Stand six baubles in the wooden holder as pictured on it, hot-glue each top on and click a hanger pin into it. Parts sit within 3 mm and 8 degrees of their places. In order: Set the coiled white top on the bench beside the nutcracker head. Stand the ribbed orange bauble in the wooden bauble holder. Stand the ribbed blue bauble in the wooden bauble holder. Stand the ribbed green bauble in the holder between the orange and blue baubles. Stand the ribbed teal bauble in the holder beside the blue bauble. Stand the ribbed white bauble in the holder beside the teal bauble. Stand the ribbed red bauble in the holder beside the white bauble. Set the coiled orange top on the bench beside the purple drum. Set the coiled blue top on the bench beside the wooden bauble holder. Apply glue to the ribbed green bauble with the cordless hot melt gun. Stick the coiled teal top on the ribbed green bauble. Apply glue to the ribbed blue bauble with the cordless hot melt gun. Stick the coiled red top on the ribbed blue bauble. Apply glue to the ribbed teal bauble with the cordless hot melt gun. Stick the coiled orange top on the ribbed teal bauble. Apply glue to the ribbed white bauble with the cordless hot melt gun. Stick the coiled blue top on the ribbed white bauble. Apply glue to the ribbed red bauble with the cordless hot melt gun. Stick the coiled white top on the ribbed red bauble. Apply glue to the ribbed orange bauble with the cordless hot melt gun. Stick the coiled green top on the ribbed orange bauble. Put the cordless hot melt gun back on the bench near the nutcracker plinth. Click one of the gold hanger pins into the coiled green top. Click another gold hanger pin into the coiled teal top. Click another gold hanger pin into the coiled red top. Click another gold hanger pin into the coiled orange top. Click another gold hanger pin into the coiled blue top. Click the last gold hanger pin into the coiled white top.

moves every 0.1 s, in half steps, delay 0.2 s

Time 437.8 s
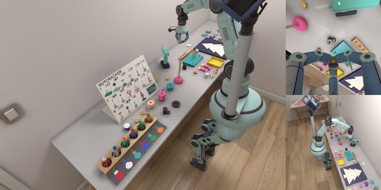C545 R563681574502600498539501592008t500488632i510506632m490505632e602585506

R439514385496456502500
R436514384498456501500
R437512386498458501500
R436512384496456502500
R436514384496456502500
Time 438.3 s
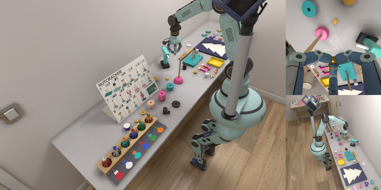C545 R547685543503600498498502600008t500488632i510506632m490505632e600580492

R438514383496456502500
R436514384497456504500
R437514386497456504500
R436514384498456501500
R435514385498458501500
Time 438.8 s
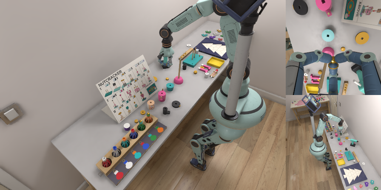C545 R531688511503600498458503591008t500488632i510506632m490505632e596579483

R435514385496458502500
R437514386496456502500
R436514384497456504500
R436514384497456504500
R437514386498456501500
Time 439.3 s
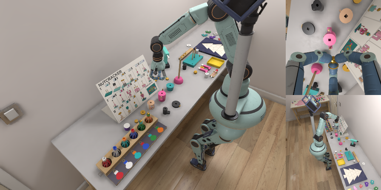C545 R514692479504600499425504566008t500488632i510506632m490505632e585583475

R437514386498458501500
R436516384497458504500
R436514382497456504500
R436514384499456503500
R436514384499456503500
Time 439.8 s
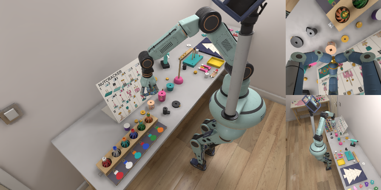C545 R498696447503600499405503530008t500488632i510506632m490505632e571592462

R437516386497456504500
R437516386497456504500
R442520395499460503500
R448528407499464503500
R465536435499472503500
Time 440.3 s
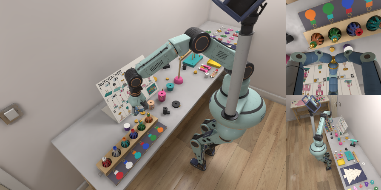C545 R481700415502600500401501488008t500488632i510506632m490505632e557609445

R481536463499480503500
R491522487499490503500
hold
hold
R500500500498500501500
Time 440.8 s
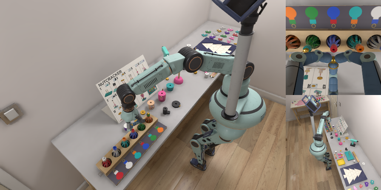C545 R473707400500600500406501466008t500488632i510506632m490505632e550625435

hold
hold
R503514501
R503530501
R500532500
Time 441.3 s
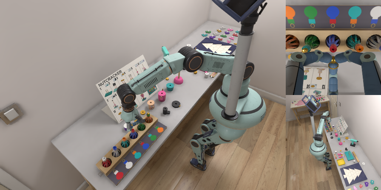C545 R473708400500600499406499466008t500488632i510506632m490505632e550625435

R500526500
R500518500
R500512500
R500510500
R500510500
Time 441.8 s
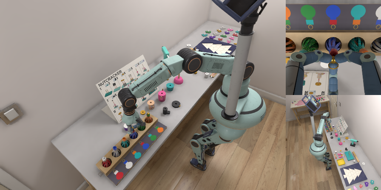C545 R473714400500600499406500466008t500488632i510506632m490505632e550627435

R501510502
R501510502
R500512500
R500514500
hold
